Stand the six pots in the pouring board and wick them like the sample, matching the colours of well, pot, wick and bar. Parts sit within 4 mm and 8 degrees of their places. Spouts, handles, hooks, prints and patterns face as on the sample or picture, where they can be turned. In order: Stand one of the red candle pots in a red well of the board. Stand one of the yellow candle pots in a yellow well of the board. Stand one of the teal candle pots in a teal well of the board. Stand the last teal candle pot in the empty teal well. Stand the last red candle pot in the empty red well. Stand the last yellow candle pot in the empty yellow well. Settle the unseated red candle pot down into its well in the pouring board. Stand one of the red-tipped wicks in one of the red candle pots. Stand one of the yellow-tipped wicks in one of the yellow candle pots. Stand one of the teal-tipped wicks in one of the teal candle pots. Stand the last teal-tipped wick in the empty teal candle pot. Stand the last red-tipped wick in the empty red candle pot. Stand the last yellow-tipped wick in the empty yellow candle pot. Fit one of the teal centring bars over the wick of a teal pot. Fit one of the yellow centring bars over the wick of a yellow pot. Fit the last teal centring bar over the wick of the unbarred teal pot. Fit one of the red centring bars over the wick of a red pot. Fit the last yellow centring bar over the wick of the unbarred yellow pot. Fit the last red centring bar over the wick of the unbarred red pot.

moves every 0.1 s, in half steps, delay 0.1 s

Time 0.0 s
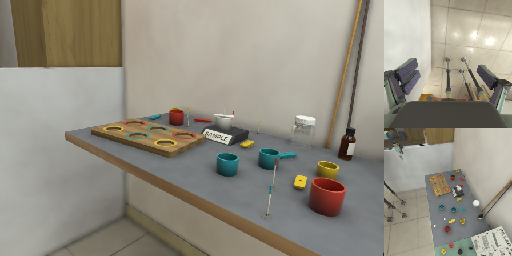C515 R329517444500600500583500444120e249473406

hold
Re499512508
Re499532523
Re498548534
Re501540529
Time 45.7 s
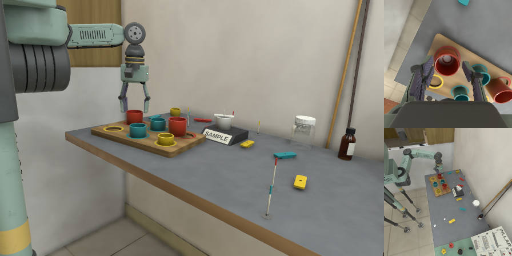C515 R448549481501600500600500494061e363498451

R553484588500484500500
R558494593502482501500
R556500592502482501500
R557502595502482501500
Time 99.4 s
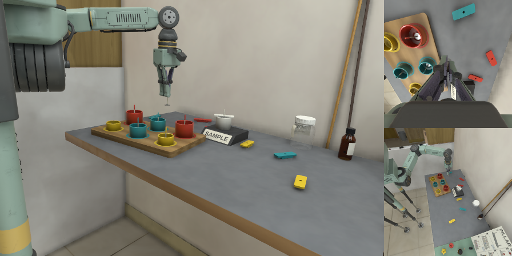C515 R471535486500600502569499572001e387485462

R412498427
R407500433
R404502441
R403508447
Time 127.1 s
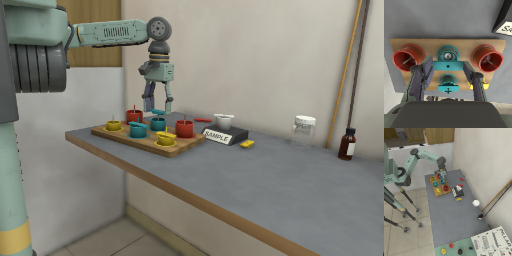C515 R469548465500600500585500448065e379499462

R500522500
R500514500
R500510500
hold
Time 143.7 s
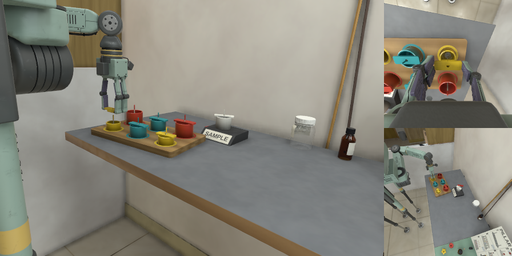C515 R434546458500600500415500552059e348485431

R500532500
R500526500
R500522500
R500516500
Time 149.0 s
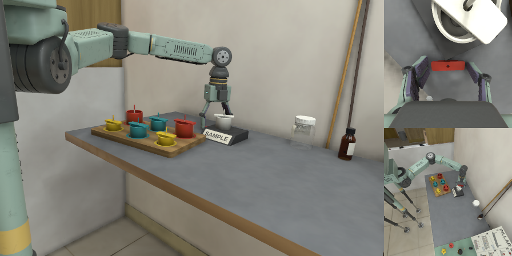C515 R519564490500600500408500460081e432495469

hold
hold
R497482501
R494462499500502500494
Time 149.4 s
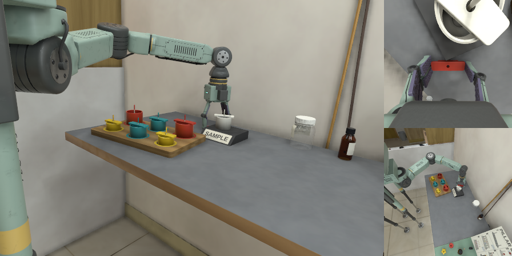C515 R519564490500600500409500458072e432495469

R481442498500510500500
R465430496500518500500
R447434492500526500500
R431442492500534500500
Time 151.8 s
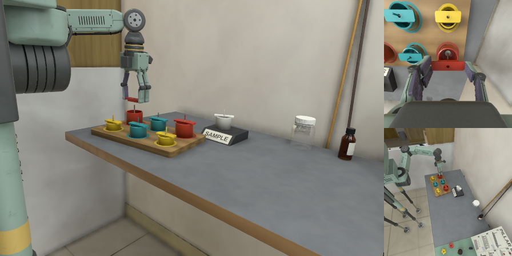C515 R446540479500600500415500552072e362489449

R500534500
R500532500
R501528498
R500524500
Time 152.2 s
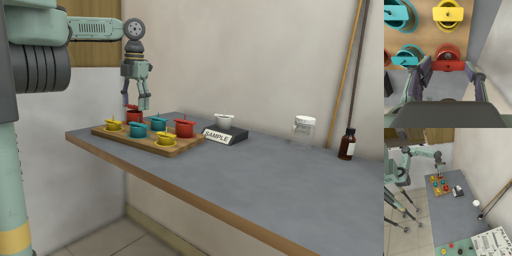C515 R446548479500600499415500552072e362492449

R500516500
R500510500
R500504500502500501500
hold
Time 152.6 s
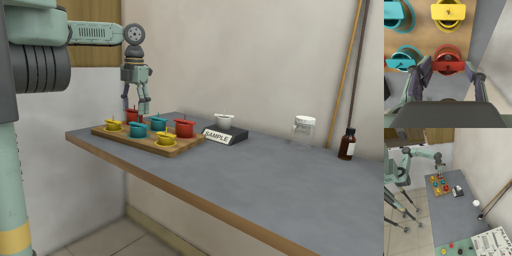C515 R446551479500600500414500552072e361494449

hold
R500502500500500500511
hold
hold
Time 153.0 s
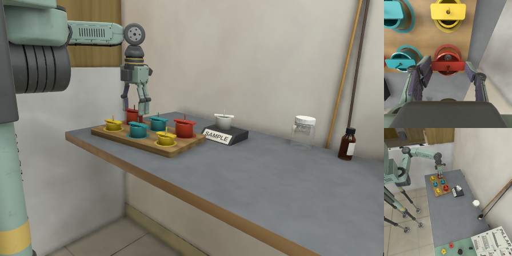C515 R446551479500600500415500552075e361494449

hold
hold
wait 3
R500482500
R500462500500500500507
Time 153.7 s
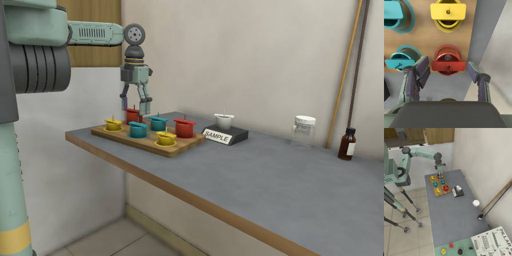C515 R446551479500600500415500552083e361494449

R499440497
R497426492e501474494
R490422474e493472486
R486428452e484466476
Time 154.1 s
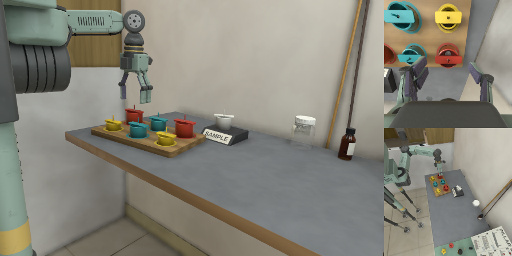C515 R446539478500600500415500552090e362489448

R483450438
R481476437
R486496452
R490506467
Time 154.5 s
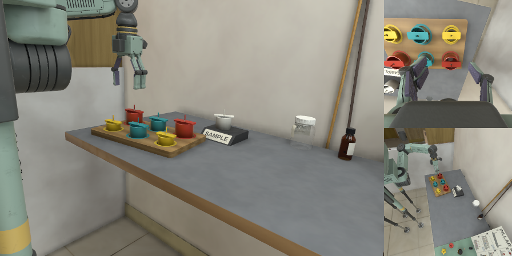C515 R443528467500600501415499552090e357483442

hold
hold
R500502500
hold
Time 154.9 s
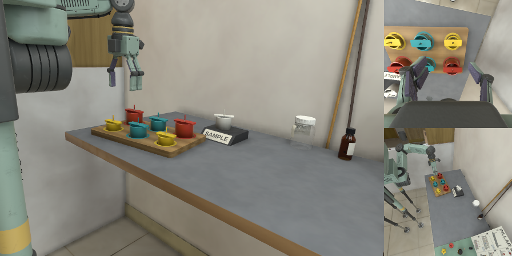C515 R442528462500600500415500552090e356483440

hold
hold
hold
hold
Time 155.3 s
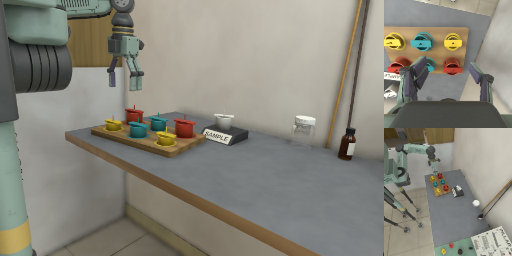C515 R442529462500600500415500552090e356484440

hold
hold
hold
hold
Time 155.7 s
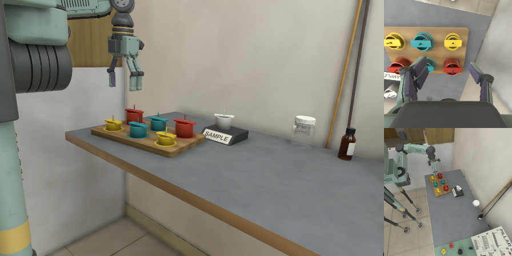C515 R442529462500600500415500552090e356484440

done
